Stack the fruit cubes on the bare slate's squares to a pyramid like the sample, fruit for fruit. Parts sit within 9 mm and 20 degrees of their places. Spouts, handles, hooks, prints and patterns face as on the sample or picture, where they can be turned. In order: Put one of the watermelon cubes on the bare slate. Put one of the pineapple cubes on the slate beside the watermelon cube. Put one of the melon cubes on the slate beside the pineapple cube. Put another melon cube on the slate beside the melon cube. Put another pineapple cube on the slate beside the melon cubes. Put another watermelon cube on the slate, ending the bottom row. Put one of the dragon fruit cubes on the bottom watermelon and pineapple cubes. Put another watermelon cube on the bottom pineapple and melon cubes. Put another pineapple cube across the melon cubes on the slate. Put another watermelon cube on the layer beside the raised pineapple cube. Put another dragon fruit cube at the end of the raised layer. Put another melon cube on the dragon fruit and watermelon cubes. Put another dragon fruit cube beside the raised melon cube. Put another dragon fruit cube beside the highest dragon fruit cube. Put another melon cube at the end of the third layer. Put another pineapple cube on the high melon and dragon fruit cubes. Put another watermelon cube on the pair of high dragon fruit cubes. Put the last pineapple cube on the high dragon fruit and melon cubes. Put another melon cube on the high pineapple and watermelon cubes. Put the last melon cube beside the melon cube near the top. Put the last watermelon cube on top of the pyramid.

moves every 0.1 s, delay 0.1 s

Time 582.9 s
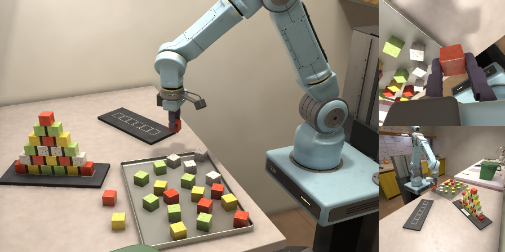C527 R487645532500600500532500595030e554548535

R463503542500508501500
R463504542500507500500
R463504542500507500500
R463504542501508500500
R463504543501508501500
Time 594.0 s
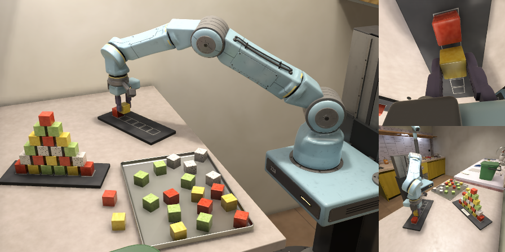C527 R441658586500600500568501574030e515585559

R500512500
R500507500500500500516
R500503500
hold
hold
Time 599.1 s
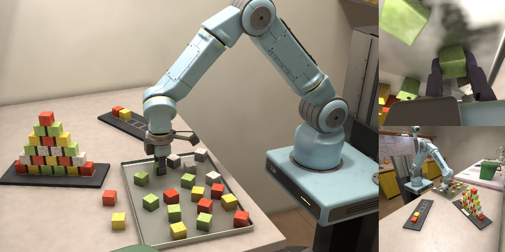C527 R482665501500600500463500593030e539560523

R499479503500505500500
R497472507500509500500
R492471519500512500500
R486475533500514500500
R482483542500516500500
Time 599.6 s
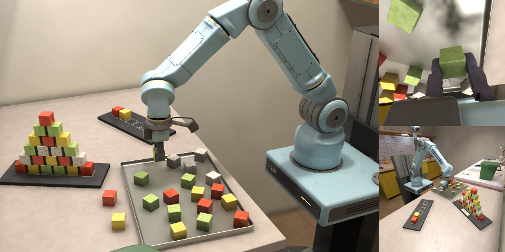C527 R480654505500600500475500597030e544556526

R481491545500516500500
R480497547500516500500
R479500548500516500500
R480501547500516500500
R480501546501516500500
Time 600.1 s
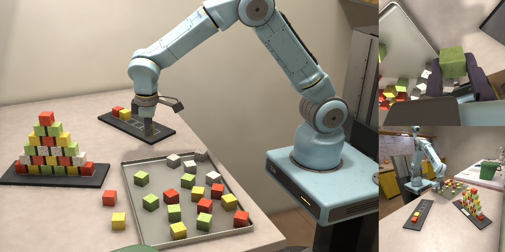C527 R469649529500600500504500600030e540557534

R481502546500516500500
R480503546500516500500
R480504547500516500500
R480504547500516500500
R480504546500515500500
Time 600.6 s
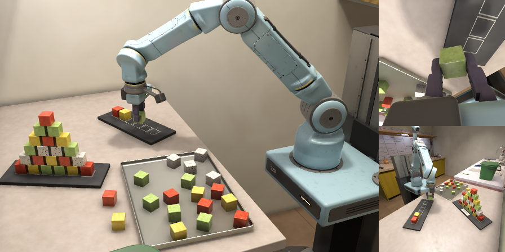C527 R459650555500600500534500594030e531563543

R481505545500515500500
R483506539500516501500
R486506532501516501500
R491506521501513500500
R496507510500510500500
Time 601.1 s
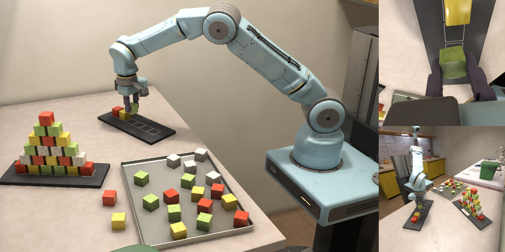C527 R449653577500600500560500580030e522574553

R499504504
R500502501500502500500
hold
hold
hold
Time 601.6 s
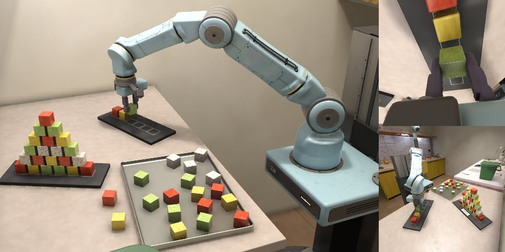C527 R448655580500600500568500574030e521576554

R500506500
R500513500
R499517500
R500516500
R500512500
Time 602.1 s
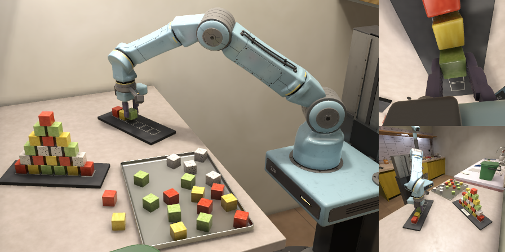C527 R448661580500600500568500574030e519578554

R500508500500500500517
hold
hold
hold
hold
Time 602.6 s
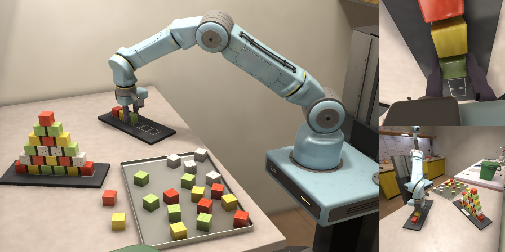C527 R448664580500600500568500574030e518579554

hold
hold
hold
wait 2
R499496499
R499490497
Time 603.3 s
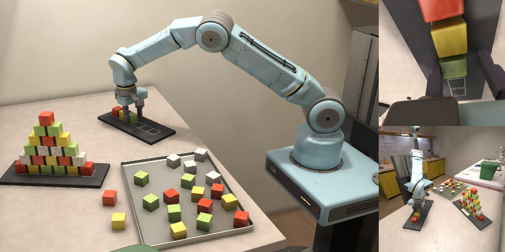C527 R448663580500600500568500574047e518579554

R499481490500499500500
R500477480500498500500
R503480466500498500500
R507486455500497500500
R509492448500497500500
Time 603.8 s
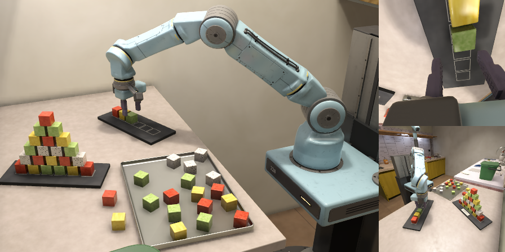C527 R448655571500600500566500575047e522574549

R511496448500497500500
R511499448500497500500
R511499448500497500500
R511500448500497500500
R511501448499497500500
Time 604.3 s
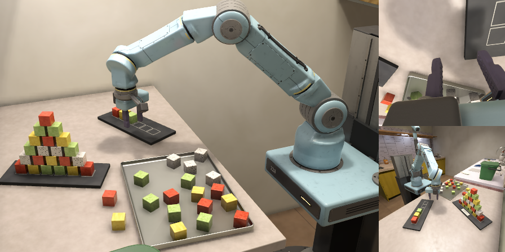C527 R454652543500600501562500579047e528567534

R511501449499497500500
R511502448500497500500
R511502449500497500500
R511503448500497499500
R511503449500497499500
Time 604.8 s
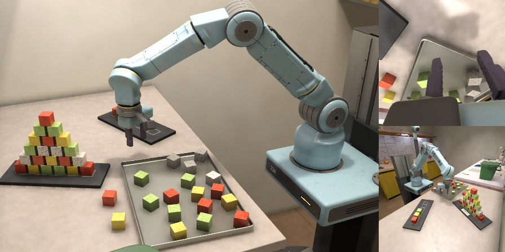C527 R460653515499600500557500582047e533566521

R511504450500497500500
R510504455500497500500
R508504464500497500500
R505506477
R503507488499498500500
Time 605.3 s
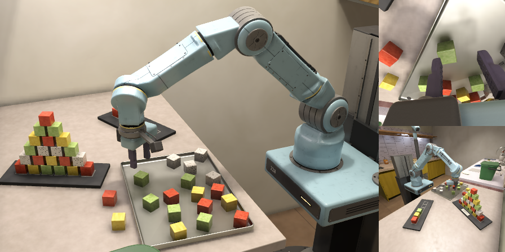C527 R465655490500600501552499585047e536568509

hold
R500501499
hold
hold
R500506501
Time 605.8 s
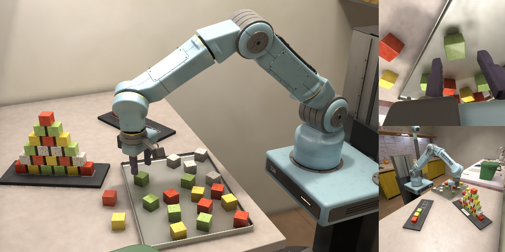C527 R466657487500600500551500586047e536569508

R500512502500501500500
R500515502
R500514502
R501511502
R501508502
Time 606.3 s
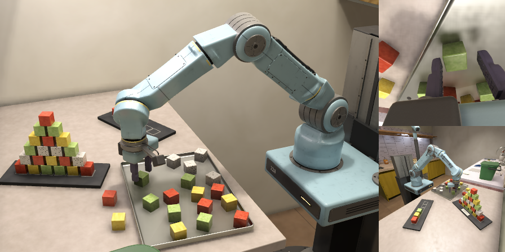C527 R466663488500600500552500586047e535571507

hold
hold
R501500500501501500483
hold
R500500500500500500500
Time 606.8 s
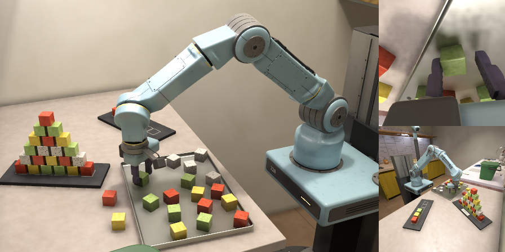C527 R466664488500600500552499585039e534572507

hold
hold
hold
R500495500
R500489502
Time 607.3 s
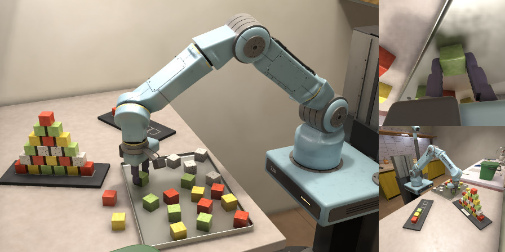C527 R466664488500600500552500585030e534572507

R499481510
R497477520500502500500
R495480535500503500500
R494487547500503500500
R493492554500503500500
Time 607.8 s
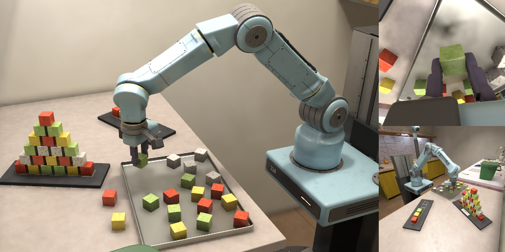C527 R465655499500600500554500584030e536567513

R493494555500503500500
R492496555500503500500
R492497555500503500500
R493498554500503500500
R493499554500503500500
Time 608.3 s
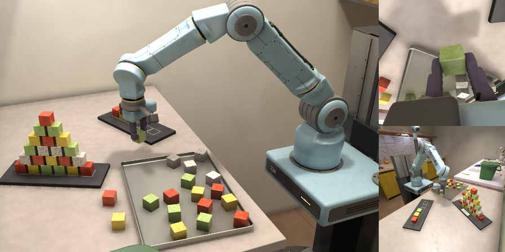C527 R461652529500600500559500581030e534563527

R492499555500503500500
R492500554500503500500
R492500555501503500500
R493501553501504500500
R494501547500504500500
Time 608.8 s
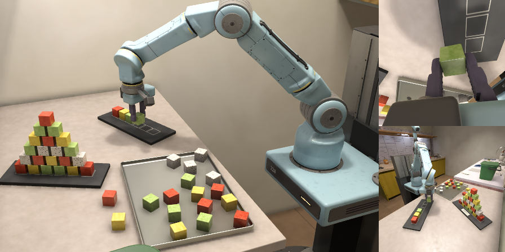C527 R457652559500600500564500577030e530565541

R495503538500503500500
R496505524500502500500
R498506513500502500500
R500504505
hold
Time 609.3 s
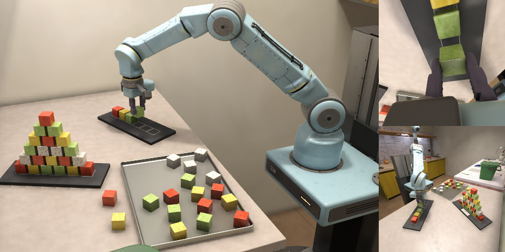C527 R455654573500600500567500574030e526569550

hold
hold
hold
R499507500
R499513499
R499517499
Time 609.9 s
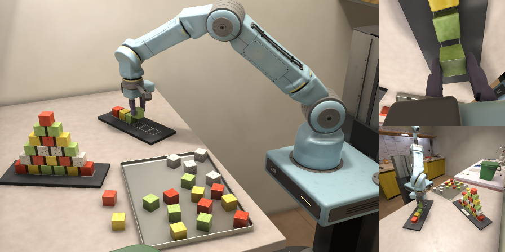C527 R455656573500600500567500574030e525570550

R500516500
R500513500
R500508500500500500516
hold
hold
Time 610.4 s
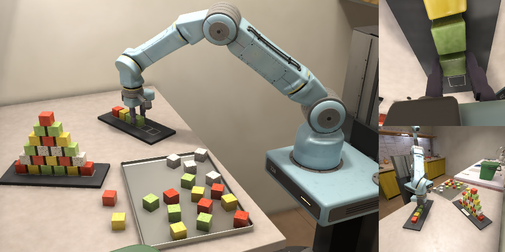C527 R455662573500600500568500574032e523573550

hold
hold
hold
R499495499
R499490497
R501482490500498501500
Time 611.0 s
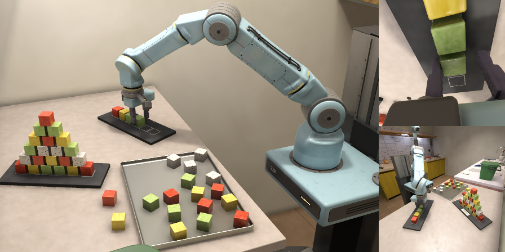C527 R455662573500600500567500574046e523572550

R505478481500497500500
R512481468500495500500
R518487458500494500500
R522492453500493500500
R523496453500493500500
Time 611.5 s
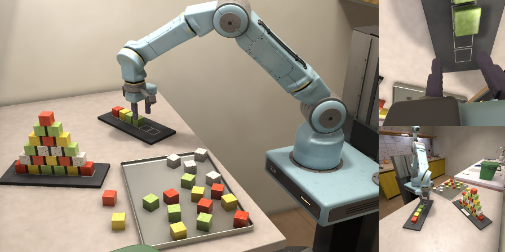C527 R459653560500600500562500578046e530564543

R523499453500493500500
R523499453500494500500
R524500453500494499500
R524500453500493499500
R523501453500493500500
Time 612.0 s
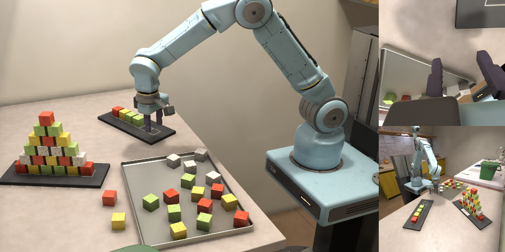C527 R472651534500600500552500585046e541557532

R523501453500493500500
R524501453500493500500
R524501454500493500500
R524502454500493500500
R523502453500494500500
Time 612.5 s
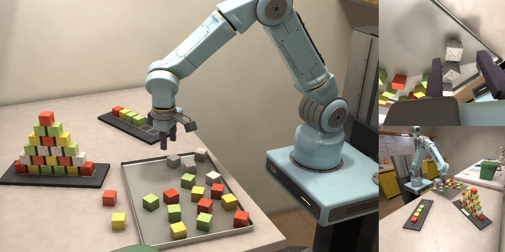C527 R485652509499600500540500592046e550553522

R524503454500494499500
R524503454500493499500
R524503453499493500500
R523503454499493500500
R520504460500493500500
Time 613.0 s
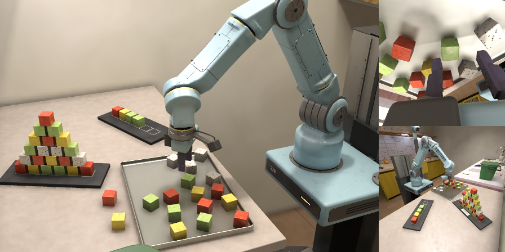C527 R498653483500600500528500596046e556553512

R516505467500494500500
R511506479500495500500
R505506490500496500500
R502504496500497500500
hold
